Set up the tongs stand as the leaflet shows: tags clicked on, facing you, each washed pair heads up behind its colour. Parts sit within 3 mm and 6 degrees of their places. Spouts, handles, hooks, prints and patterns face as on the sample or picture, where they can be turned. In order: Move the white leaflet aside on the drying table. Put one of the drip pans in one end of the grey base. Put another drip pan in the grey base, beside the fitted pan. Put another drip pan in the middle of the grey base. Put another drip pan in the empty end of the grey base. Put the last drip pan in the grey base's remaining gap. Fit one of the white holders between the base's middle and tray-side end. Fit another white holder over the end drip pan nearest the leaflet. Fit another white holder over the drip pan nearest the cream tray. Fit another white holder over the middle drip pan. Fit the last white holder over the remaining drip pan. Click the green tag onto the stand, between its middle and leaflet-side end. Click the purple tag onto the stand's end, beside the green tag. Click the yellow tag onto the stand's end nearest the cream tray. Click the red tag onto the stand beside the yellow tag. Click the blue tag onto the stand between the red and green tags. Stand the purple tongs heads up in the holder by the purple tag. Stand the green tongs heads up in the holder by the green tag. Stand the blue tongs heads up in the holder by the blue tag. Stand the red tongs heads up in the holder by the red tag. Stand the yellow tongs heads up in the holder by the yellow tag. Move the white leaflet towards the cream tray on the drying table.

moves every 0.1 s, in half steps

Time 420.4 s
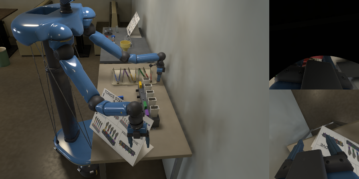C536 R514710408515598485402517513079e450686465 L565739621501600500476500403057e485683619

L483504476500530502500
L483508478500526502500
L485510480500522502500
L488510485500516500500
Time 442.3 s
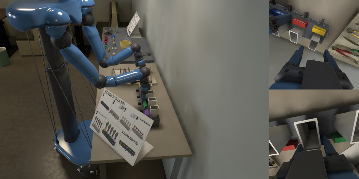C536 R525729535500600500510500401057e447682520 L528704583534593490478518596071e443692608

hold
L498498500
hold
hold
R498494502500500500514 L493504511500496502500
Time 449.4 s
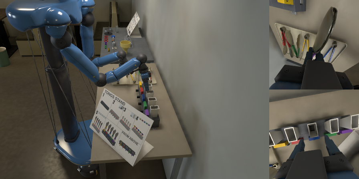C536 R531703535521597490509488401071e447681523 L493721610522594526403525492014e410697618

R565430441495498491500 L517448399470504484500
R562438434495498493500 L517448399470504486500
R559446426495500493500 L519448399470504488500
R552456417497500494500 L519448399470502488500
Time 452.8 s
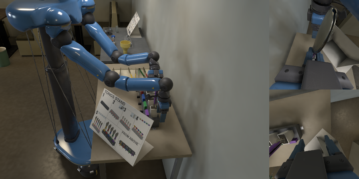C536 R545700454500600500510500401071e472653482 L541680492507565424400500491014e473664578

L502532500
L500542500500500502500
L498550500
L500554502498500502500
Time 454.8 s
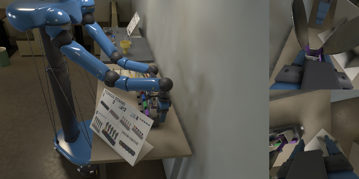C536 R545700454500600500510500401071e472653482 L542706492506565424401497490059e471667580

L500500500500500500535
hold
L498498500
L498498502
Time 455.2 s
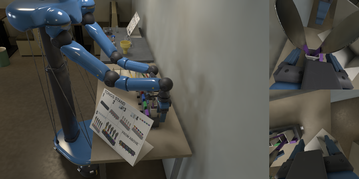C536 R545700454500600500510500401071e472653482 L542705492506565424401497490087e471667580

L499492508
L498484518
L497470537
L495460555
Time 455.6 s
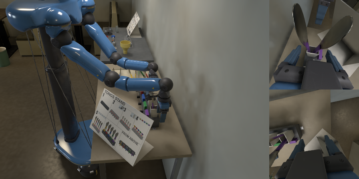C536 R545700454500600500510500401071e472653482 L541700498506565424401497490087e470669583

L492466576505498495500
L490480592513496488500
L487496604520496485500
L488512608526494485500
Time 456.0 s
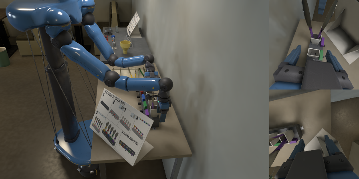C536 R545700454500600500510500401071e472653482 L539697519514572432401508487087e463678592

L488520610530494484500
L486522613533496488500
L486524613535498491500
L488524612535498493500
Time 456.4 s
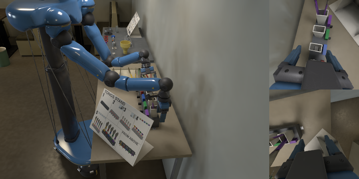C536 R545700454500600500510500401071e472653482 L536702544523585452403520488087e456685599

L488526612536496495500
L486528615538498499500
L486528615538498501500
L486528615539498503500
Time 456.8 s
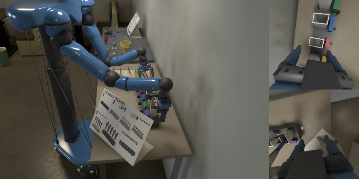C536 R545700454500600500510500401071e472653482 L533708569525594477403524491087e451688604

L486530615539496505500
L488530614539496507500
L488530612539496509500
L488530612537496509500
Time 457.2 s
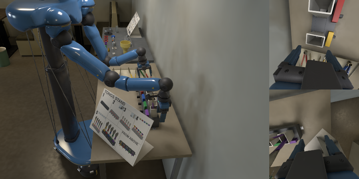C536 R545700454500600500510500401071e472653482 L530714594520598506402520495087e448690608

L488530614538496511500
L488532614538496511500
L488532612536496514500
L490532610534496514500
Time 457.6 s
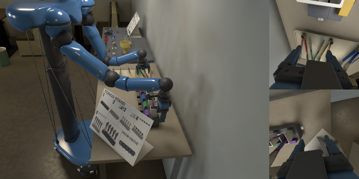C536 R545700454500600500510500401071e472653482 L528721619510594532401512496087e447691611

L490534610534494514500
L490534610534494514500
L493532602530494514500
L493532590526494513500
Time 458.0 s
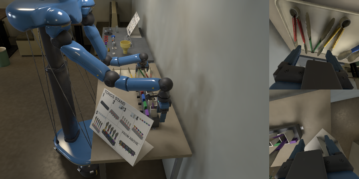C536 R545700454500600500510500401071e472653482 L526729641499585553400503493087e447691615

L496530567519496508500
L497526543513498504500
L499520520506500503500
L499514506
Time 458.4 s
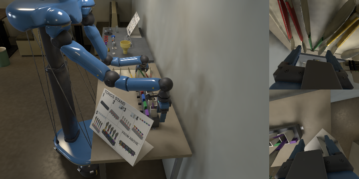C536 R545700454500600500510500401071e472653482 L525734650495581559400500491087e448690616

L500506500
hold
hold
L500500500500500500482
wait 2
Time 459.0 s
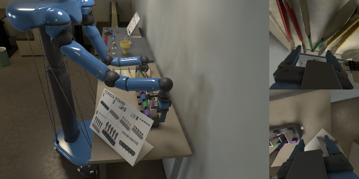C536 R545700454500600500510500401071e472653482 L525735650495580559400500491087e449690616

hold
hold
hold
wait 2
L500504500
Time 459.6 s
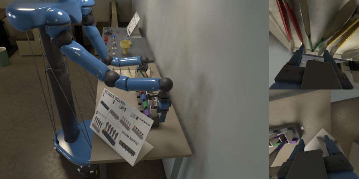C536 R545700454500600500510500401071e472653482 L525735650495580559400500491069e449690616

L500510498500498500500
L500520498
L500532500
L498538500
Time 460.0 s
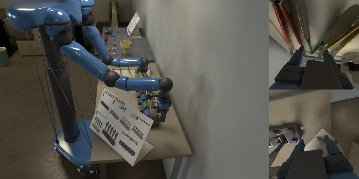C536 R545700454500600500510500401071e472653482 L525739649494580559400500490069e449690616

L498532500
L500524500
L500514500
L500508500
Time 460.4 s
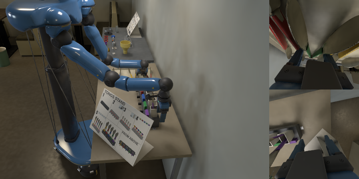C536 R545700454500600500510500401071e472653482 L525745649494580559400500490069e449690616

hold
hold
hold
L500498500500498500460
L500498500500498500460
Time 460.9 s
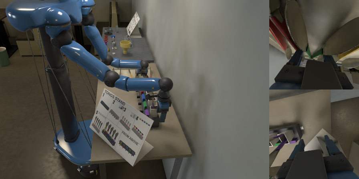C536 R545700454500600500510500401071e472653482 L525745649494580559401500490069e449690616

L500500500500500500460
hold
hold
L498498500500500500460
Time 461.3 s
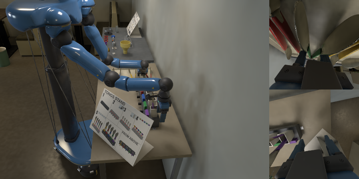C536 R545700454500600500510500401071e472653482 L525745649494580559401500490040e450690616

L498498500500500500490
L500498500500500500490
L500500500500500500490
L500500500500500500490
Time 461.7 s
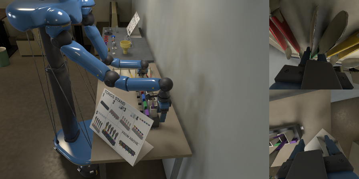C536 R545700454500600500510500401071e472653482 L525745649494580559401500490021e449690616

L500498500500500500490
L500498500500500500490
L500498500500500500490
hold
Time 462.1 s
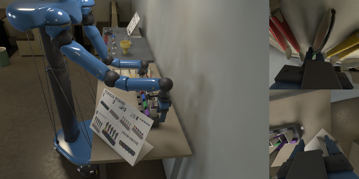C536 R545700454500600500510500401071e472653482 L525745649494580559401500490015e450690616

L500500500500500500492
L500500500500500498492
L498498500500500498492
L498498500500500500500
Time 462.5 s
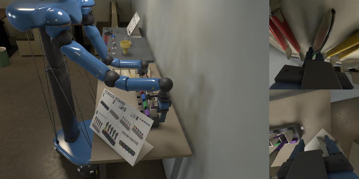C536 R545700454500600500510500401071e472653482 L525745649494581559401500490015e449690616

hold
hold
L500494498
L500484498
L501468494500500498500
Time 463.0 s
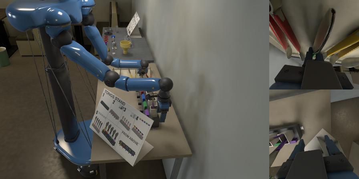C536 R545700454500600500510500401071e472653482 L525744649494581559401500490014e449690616

L504450485498502496500
L508436467491502491500
L515430444482502484500
L521430427478504483500
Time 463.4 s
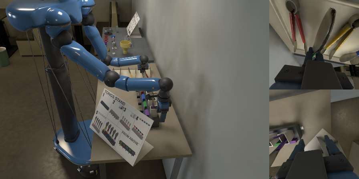C536 R545700454500600500510500401071e472653482 L528731642501585553401507491014e447690615

L522434417475504481500
L523438412471504481500
L523440410470506484500
L525442408470506484500
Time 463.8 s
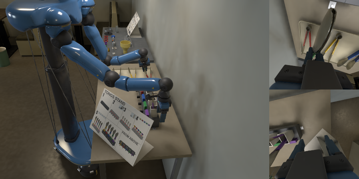C536 R545700454500600500510500401071e472653482 L533717622516593534402519492014e449690612

L523444408468506484500
L522444406466506486500
L520444405466506488500
L518444403466506488500
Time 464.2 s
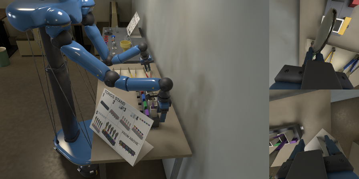C536 R545700454500600500510500401071e472653482 L537704601527596509404528491014e453688609

L518446403466506490500
L515448399465508492500
L513450399465508494500
L513448399463506495500
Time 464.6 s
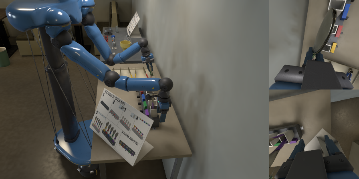C536 R545700454500600500510500401071e472653482 L541693579532593483406531488014e459684605

L511450398463506497500
L507454396466508500500
L505456397466508502500
L503460395464508505500
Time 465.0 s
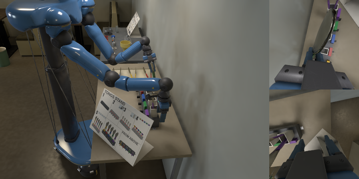C536 R545700454500600500510500401071e472653482 L542682556531585458405528486014e464681601

L500464393465508509500
L498468391467508512500
L496474392468508514500
L493480396470508516500
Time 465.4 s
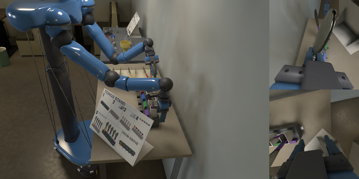C536 R545700454500600500510500401071e472653482 L542675532521574436402515486014e468676595

L490488405474508517500
L490500423482506516500
L491512447488502514500
L494516472493502509500
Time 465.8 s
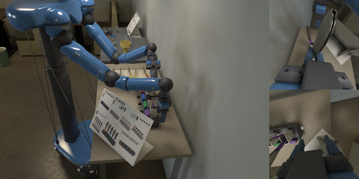C536 R545700454500600500510500401071e472653482 L540675515509565425401501489014e470673590

L497514490
L500508500
L500504502
hold
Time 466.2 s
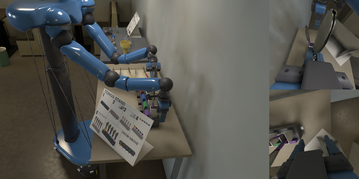C536 R545700454500600500510500401071e472653482 L540677514507564424400500490014e470673590

hold
hold
L496504501
L494512501
L496520501
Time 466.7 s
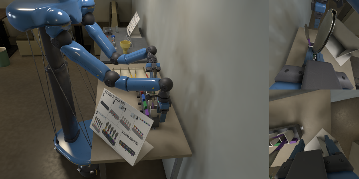C536 R545700454500600500510500401071e472653482 L539679514508565424400500490014e469674590

L498528500
L500538500
L502546500500500502500
L500552502
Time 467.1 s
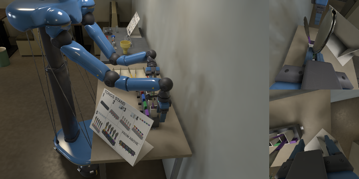C536 R545700454500600500510500401071e472653482 L539687514507565424400499490014e467675591

L500554502
L500552500498498502500
L500548500
L500538502
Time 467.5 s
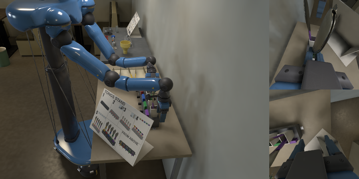C536 R545700454500600500510500401071e472653482 L539699514507564424401498490014e465677592

L500528502
L500520500
L500516500
L500510500
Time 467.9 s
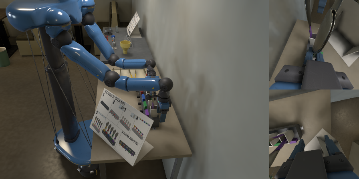C536 R545700454500600500510500401071e472653482 L540704514507564424401498490014e464678593

L498510500
hold
L500510500502500502500
hold
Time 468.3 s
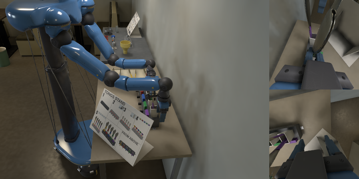C536 R545700454500600500510500401071e472653482 L539704514507564423401498489014e464678593

hold
L498512500502500502540
L498512500502500502540
L498512500502502502540
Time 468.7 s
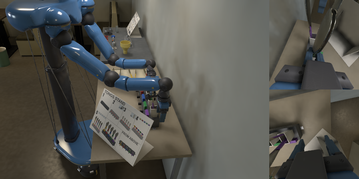C536 R545700454500600500510500401071e472653482 L539704514507564424401498489023e464678593

L500506500500502500540
L502502500500500500540
L500498500500500500534
hold
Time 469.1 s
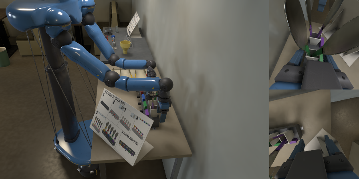C536 R545700454500600500510500401071e472653482 L540706514506564424401497490075e465678593

hold
hold
hold
R500500498 L500498502
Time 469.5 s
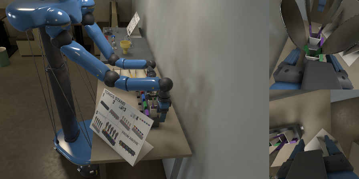C536 R545700454500600500510500401071e472653482 L539705514506564424401497490088e465678593

R497492492498500498500 L499492508
R492480485497500494500 L496484519
R484464472492498487500 L495470537
R479450458490498481500 L493458555
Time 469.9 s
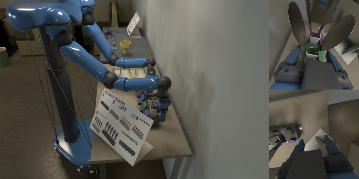C536 R544695450505600497511496401071e469656482 L539702518506564424401497490088e464679595

R475438445487500475500 L479466571504498499500
R472432439483500474500 L466482579508498501500
R468434440483500474500 L461500572510500501500
R471438445485502476500 L463510557512500500500
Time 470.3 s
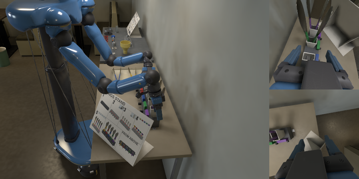C536 R538681438524596485509483402071e461664478 L533697534507568427401498489088e458684602

R476450453490502481500 L473512538510500501500
R481460462492500487500 L485510522
R487474475495500493500 L493506511
R492486487498500496500 L498502502502500500500
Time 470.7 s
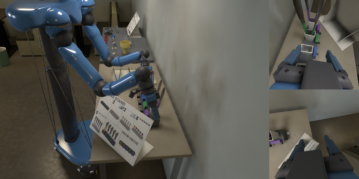C536 R533672429535591479506475403071e458666475 L529699540507571430401499489088e454687604

R497494494498500498500
hold
hold
hold
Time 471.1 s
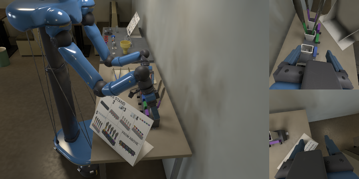C536 R533671429536591478506474403071e457666475 L529699540507572431401499489088e454687604

B498503500
B492511500
R498496502 B485521500
L495496509 B478530499
